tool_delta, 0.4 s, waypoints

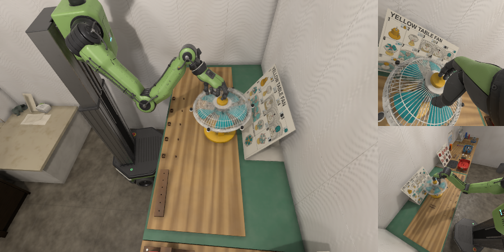R 78 619 650, 6 100 -2, 89 -6 -45, 59, tips 15 10 124, 24 84 125, 6 84 125, -10 40 65. Base. Camera 887, -5 79 61, 100 7 0

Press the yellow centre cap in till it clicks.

R500497523500500499501t500500500i500501500m500500500r500500500 B500500500
